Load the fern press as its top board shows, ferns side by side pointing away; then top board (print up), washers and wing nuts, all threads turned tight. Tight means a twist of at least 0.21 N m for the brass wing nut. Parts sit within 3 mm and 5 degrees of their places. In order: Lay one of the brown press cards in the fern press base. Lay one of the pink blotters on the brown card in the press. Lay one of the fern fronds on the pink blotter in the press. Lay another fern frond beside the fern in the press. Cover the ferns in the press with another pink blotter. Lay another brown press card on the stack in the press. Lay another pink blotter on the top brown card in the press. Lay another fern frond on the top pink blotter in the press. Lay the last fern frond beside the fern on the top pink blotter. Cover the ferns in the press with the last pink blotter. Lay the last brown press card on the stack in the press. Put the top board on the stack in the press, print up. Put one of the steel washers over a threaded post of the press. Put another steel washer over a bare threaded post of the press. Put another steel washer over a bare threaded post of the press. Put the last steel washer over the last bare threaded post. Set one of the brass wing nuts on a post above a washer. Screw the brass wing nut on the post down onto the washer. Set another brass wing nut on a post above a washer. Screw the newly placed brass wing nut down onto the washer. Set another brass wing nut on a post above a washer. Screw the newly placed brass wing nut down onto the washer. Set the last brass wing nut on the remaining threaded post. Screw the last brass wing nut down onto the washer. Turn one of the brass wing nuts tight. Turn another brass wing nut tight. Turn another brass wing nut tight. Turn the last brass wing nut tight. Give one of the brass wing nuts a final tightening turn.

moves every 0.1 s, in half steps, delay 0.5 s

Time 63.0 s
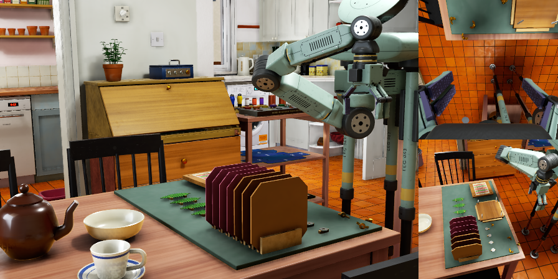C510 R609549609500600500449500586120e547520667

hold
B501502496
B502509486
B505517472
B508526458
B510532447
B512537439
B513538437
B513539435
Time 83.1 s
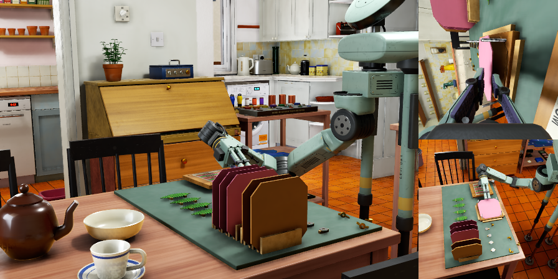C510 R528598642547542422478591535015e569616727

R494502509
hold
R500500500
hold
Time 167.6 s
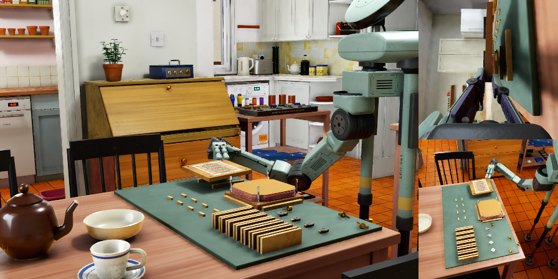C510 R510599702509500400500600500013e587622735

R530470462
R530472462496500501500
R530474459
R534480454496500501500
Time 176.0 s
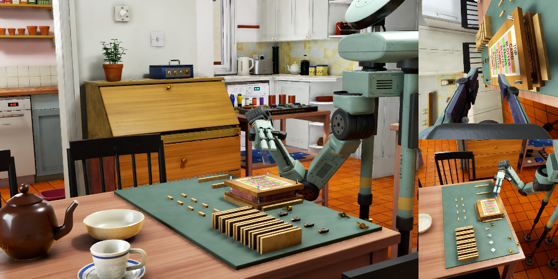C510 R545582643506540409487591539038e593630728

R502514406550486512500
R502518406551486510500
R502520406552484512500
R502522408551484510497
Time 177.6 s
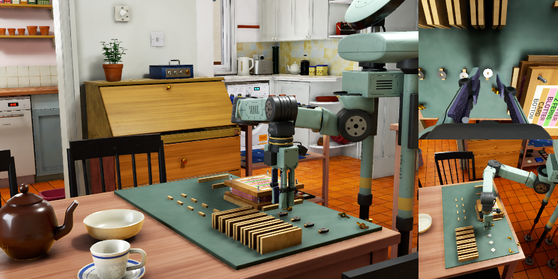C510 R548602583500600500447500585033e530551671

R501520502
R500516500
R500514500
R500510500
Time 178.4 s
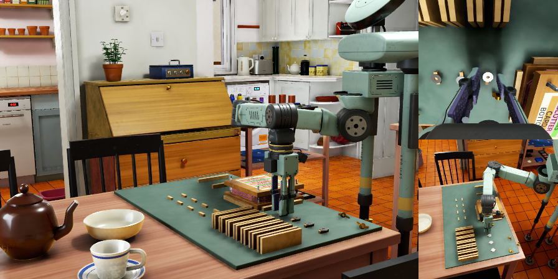C510 R548607583500600500447500585033e529553671

hold
hold
hold
hold
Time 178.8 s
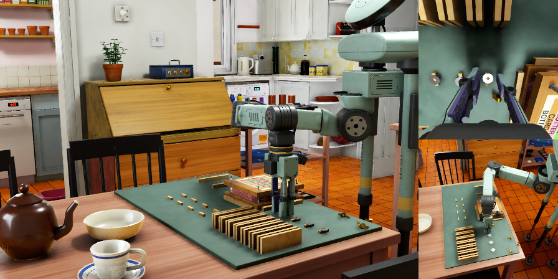C510 R548607583500600500447500585033e529554671

hold
hold
R504468509
R511436522
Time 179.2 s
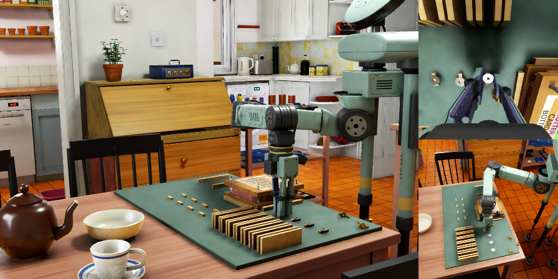C510 R548607583500600500447500585019e529554671

R519416545
R531420569
R542430591e520434584
R550444606e527438598
R557462619
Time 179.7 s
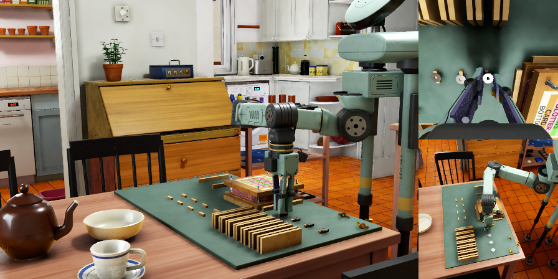C510 R548604584500600500447500585019e530553672

R554480616502500499500
R536492580
R516498533
hold
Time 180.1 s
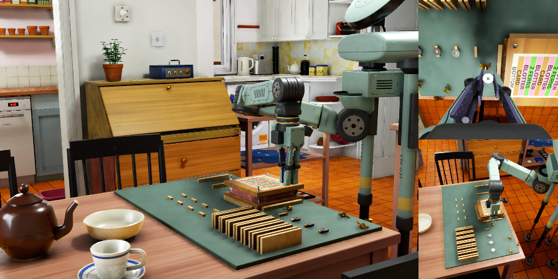C510 R555588599500600499447501585019e532543683

hold
hold
hold
R500500500
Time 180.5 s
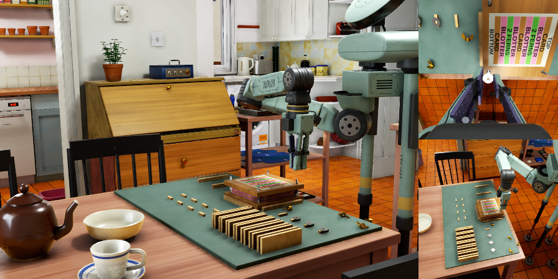C510 R564584618499600499447501585019e537539703

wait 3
R500504500
R500508500
R500512500
R500512500
R500512500
R500512500
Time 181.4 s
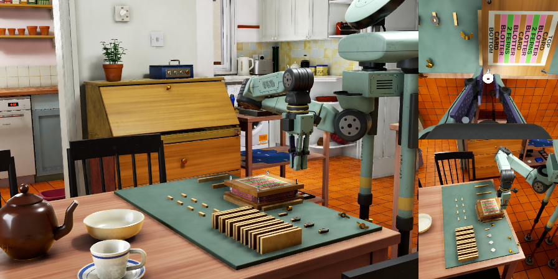C510 R564584618500600500447500585019e537539703

R500512500
R500512500
R500512500
R500512500
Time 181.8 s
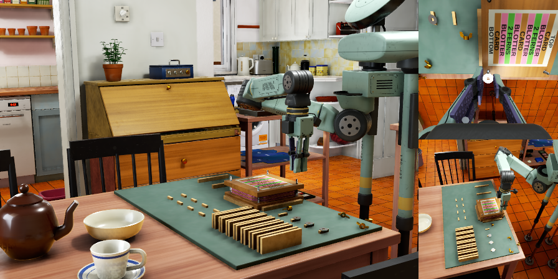C510 R564586618500600500447500585019e537540703

R500512500
R500512500
R500512500
R500512500
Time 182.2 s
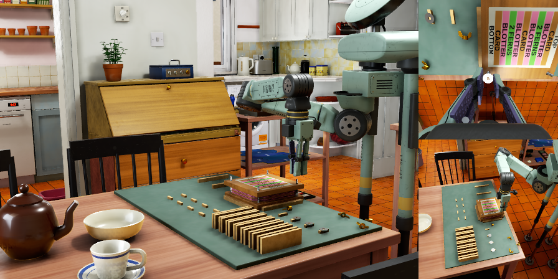C510 R564589618500600500447500585019e537542703

R500512500
R500512500
R500512500
R500512500500500500511
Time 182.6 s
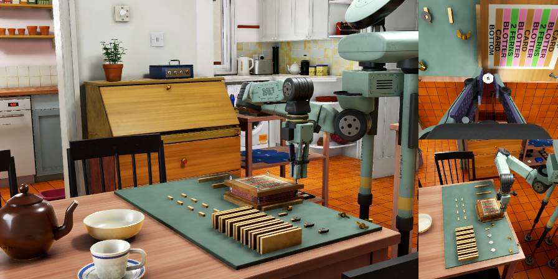C510 R564591618500600500447500585019e536543703

R500508500
hold
hold
hold
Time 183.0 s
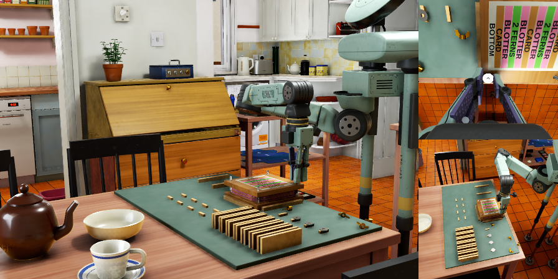C510 R564594618500600500447500585019e536544703

hold
R500484500
R500468500
R499462496
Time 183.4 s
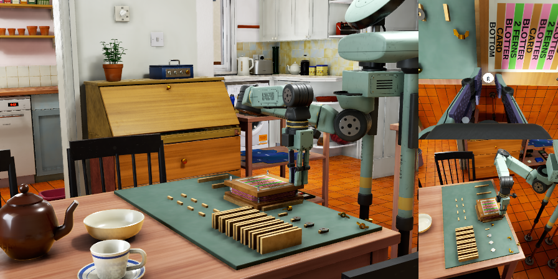C510 R564595618500600500447500585029e536545703

R499466488
R497472478
R495476465
R489484432
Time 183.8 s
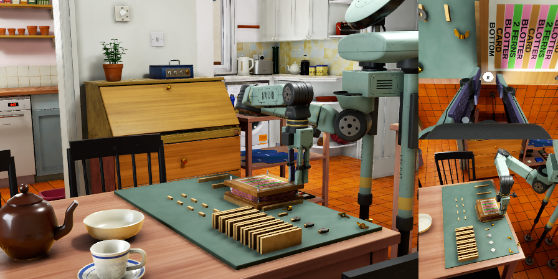C510 R564593618500600500447500585030e536544703

R484492401500500500503
R480498382
R480500377
R479506380
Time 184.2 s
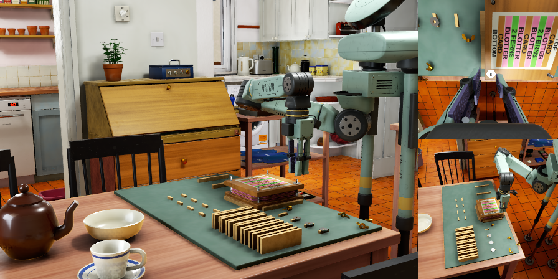C510 R564586615500600500447500585030e536541701

R482516388
R487536419
R493556451498500501500
R494572475
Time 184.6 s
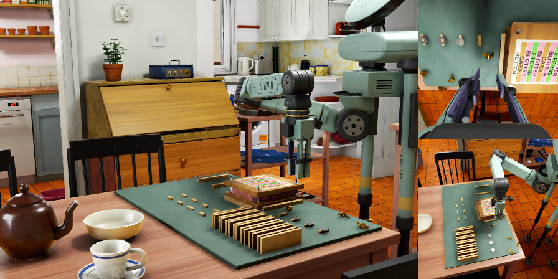C510 R560585595500600500447500585033e533537683

R497574485
R499550491
R500518497
hold
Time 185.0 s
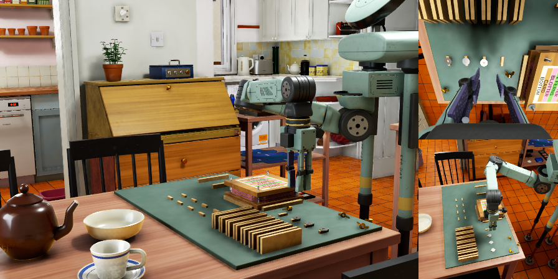C510 R557590575500600501447500585033e533538662

hold
R498510501
R500518500
R500524500
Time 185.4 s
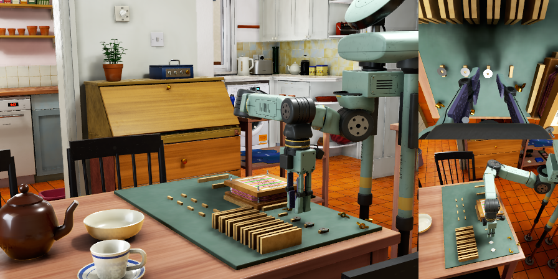C510 R557602572500600500447500585033e532544659

R500520500
R500518500
R500514500
R500510500
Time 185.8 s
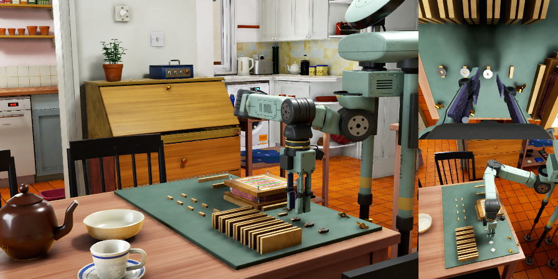C510 R557603572500600500447500585033e532544659

hold
hold
R500498500500500500481
hold
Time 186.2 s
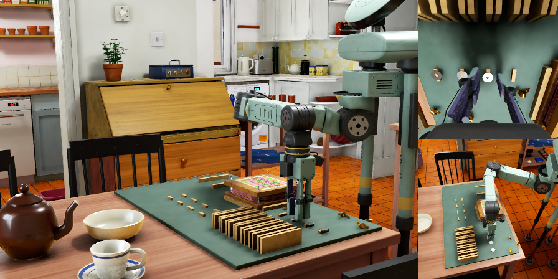C510 R557607572500600500447500585033e532546659

hold
hold
hold
hold
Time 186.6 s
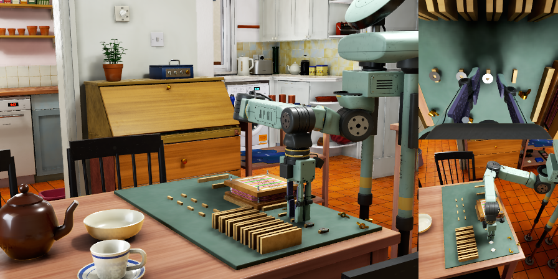C510 R557608572500600500447500585033e532547659

hold
hold
R500470510
R496442522
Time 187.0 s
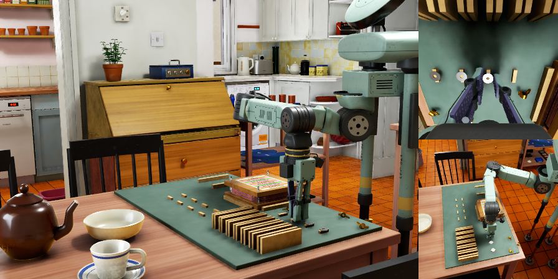C510 R557607572500600500447500585019e532547659

R493430546
R491442570
R485452596
R483460615
R482466625
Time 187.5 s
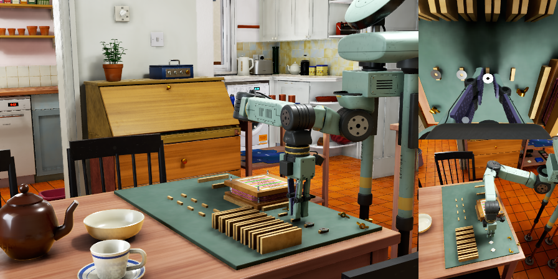C510 R557604574500600500447500585018e532546660

R482472625
R480476629
R480482631e545504630
R481486633e565484635
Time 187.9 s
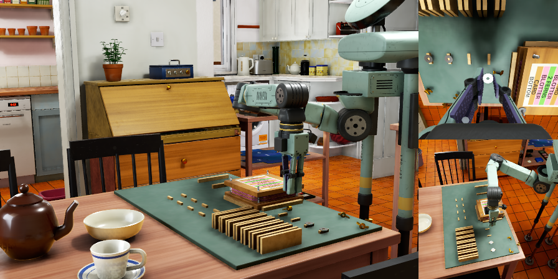C510 R554592589500600499447500585018e532540674

R483490632e576492632
R482492630e585500624
R481496623e593496611
R488498580e565492569
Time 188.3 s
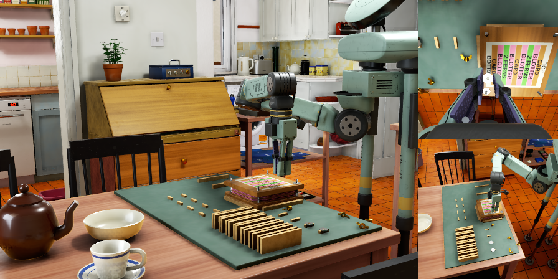C510 R550586615500600499447501585018e536540700

R496498532503500500500
hold
hold
hold
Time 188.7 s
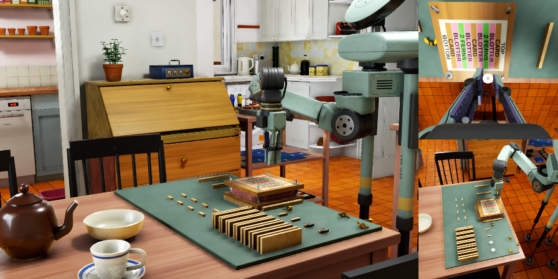C510 R546584641500600499447501585018e550540727

hold
hold
hold
hold
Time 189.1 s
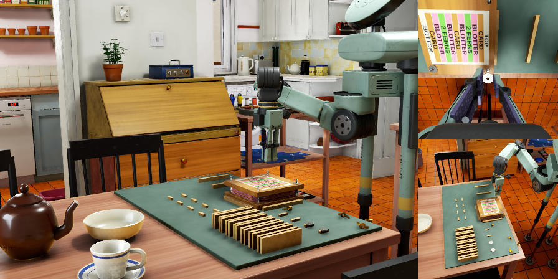C510 R545584648500600500447500585018e558539736

R500502500
R500506500
R500508500
R499510498
R499510498
R500512500
R500512500
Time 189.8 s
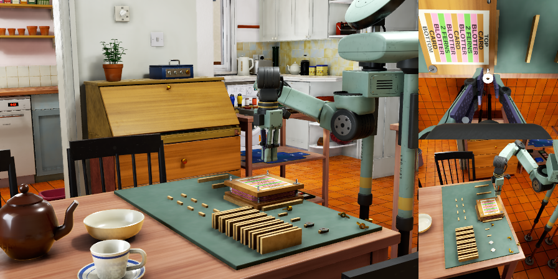C510 R545584648500600500447500585018e558539736

R500512500
R500510500
R500510500
R498510501
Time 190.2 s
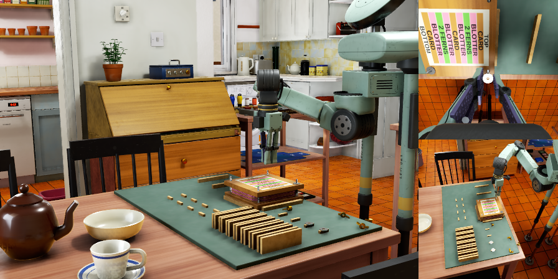C510 R545586648500600500447500585018e558540736

R498512501
R500512500
R500512500
R500510500
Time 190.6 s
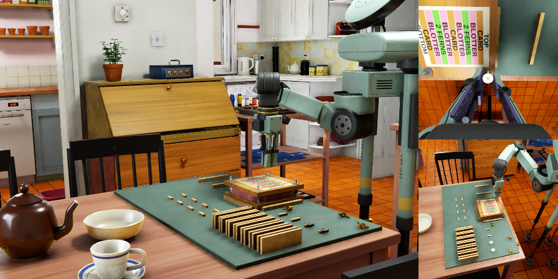C510 R545588648500600500447500585018e558541736

R500510500
R500510500
R500512500
R500498500
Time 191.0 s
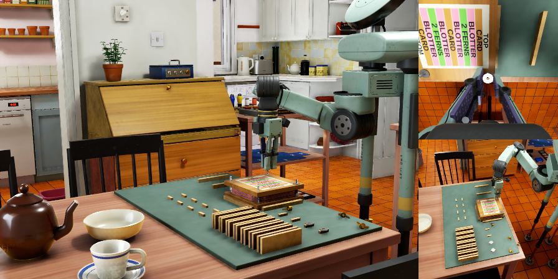C510 R545591648500600500447500585018e558542736

hold
hold
hold
hold
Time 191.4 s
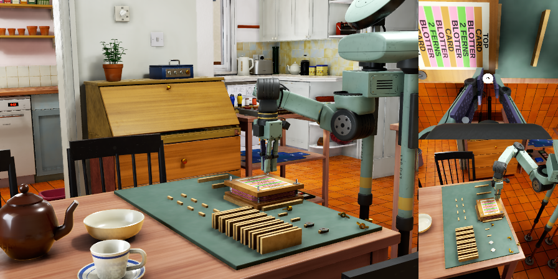C510 R545593648500600500447500585018e558543737

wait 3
R502500499
R502504499
R502508499
R500510500
R500510500
R500510500
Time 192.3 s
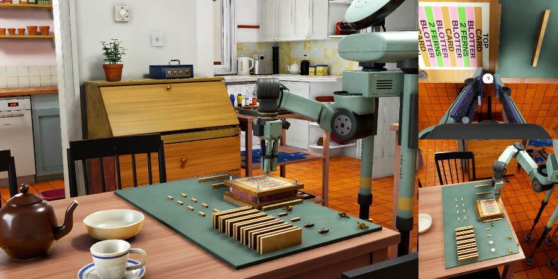C510 R545592648500600500447500585018e558543737

R500510500500500500511
hold
hold
hold
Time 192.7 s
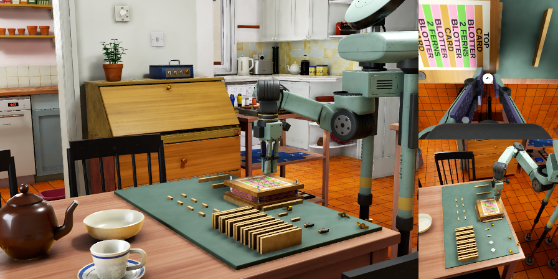C510 R545594648500600500447500585018e557543737

hold
hold
hold
hold
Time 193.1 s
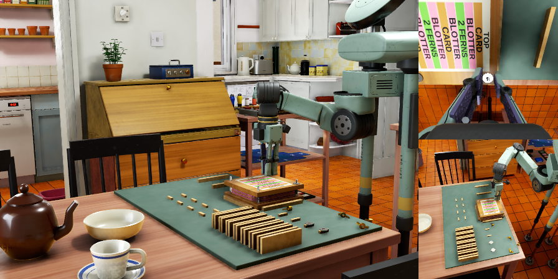C510 R545595648500600500447500585025e557544737

R500484500
R500468500
R499460496
R502464489
R504470475
R508476460
R514486426
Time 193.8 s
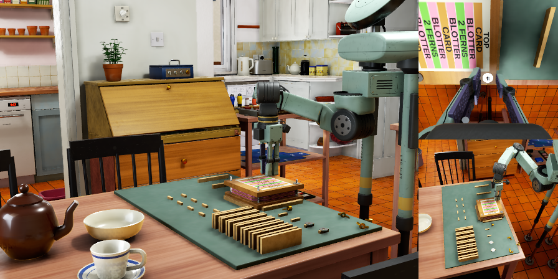C510 R545594648500600500447500585030e557544737

R520494396
R525498375
R526500370498500501503e446460374
R525500372e451480371
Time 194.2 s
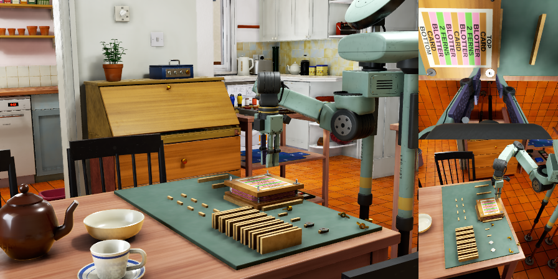C510 R546587646500600500447500585030e556540734

R524500371497500500500e449508365
R524500371e459514365
R525500372
R525500375
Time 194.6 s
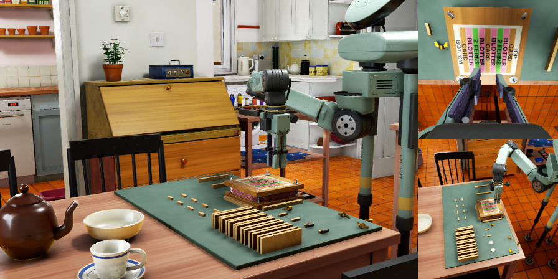C510 R550585626500600501447499585030e545533716

R525502372
R523506376
R522512385
R515534416
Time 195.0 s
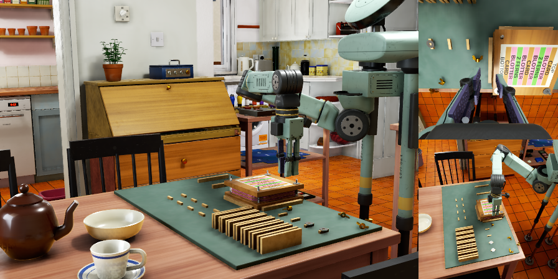C510 R554585603500600501447500585030e536531688

R507556451
R502574474
R501574484
R501552492
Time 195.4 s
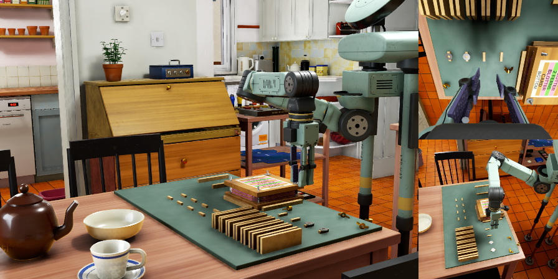C510 R560585575500600501447499585033e536530661

hold
hold
hold
R500510500
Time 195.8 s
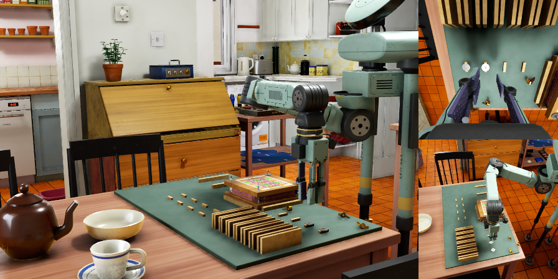C510 R563595562500600500447500585033e537535649

R500520500
R500524500
R500520500
R500518500
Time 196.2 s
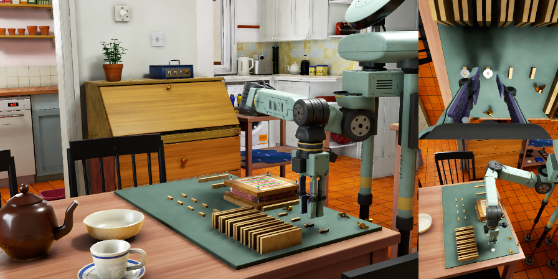C510 R563601561500600500447500585033e536538647

R498516501
hold
hold
hold
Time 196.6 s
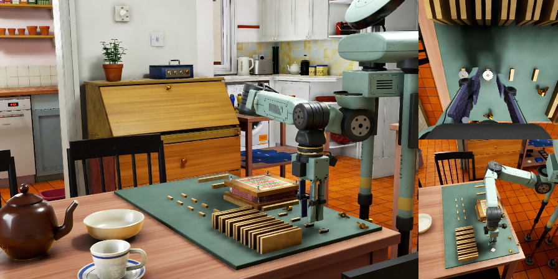C510 R563604561500600500447500585033e536540647

R500500500500500500481
hold
hold
hold
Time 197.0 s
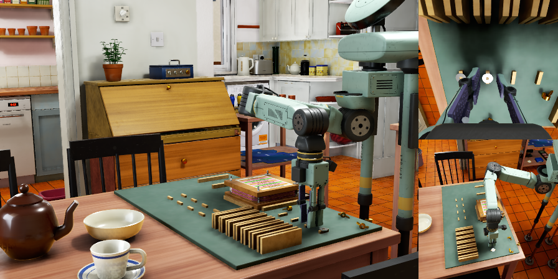C510 R563607561500600500447500585033e536541647

hold
hold
hold
hold
R495472506
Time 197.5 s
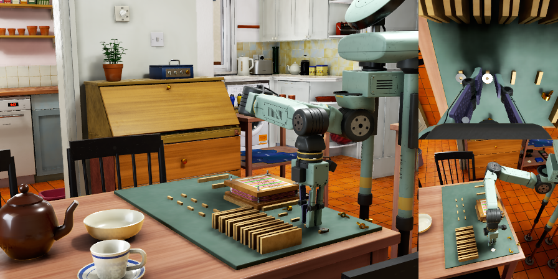C510 R563607561500600500447500585020e536541647

R489444515
R477432533
R468442549
R450456572
R440464589
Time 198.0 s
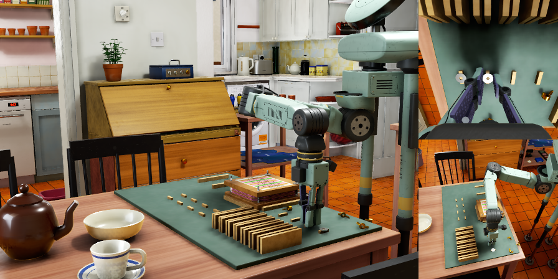C510 R563607561500600500447500585018e536541647

R432470599
R432472599
R432476599e508492602
R432480599
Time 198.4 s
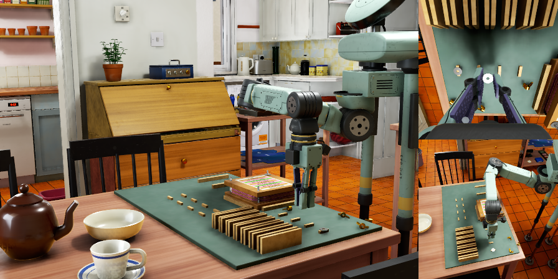C510 R559596567500600499447500585018e535536655

R431482600
R431488600
R431492600
R431494600
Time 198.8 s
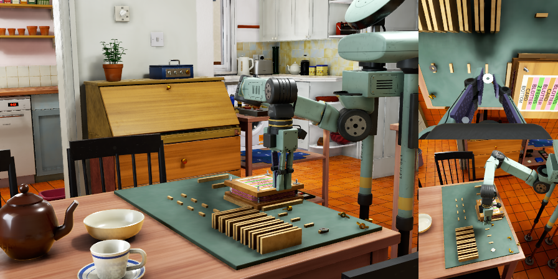C510 R546589586500600499447501585018e534534676

R429494604
R436494594
R459496560
R483498524
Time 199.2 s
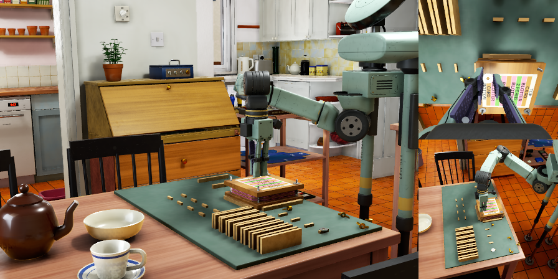C510 R531585606500600499447501585018e537535696

hold
hold
hold
hold
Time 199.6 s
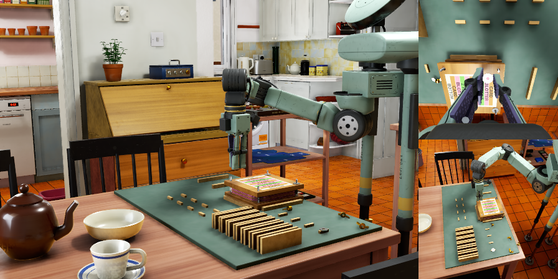C510 R517584626500600499447501585018e542538713

hold
hold
hold
hold
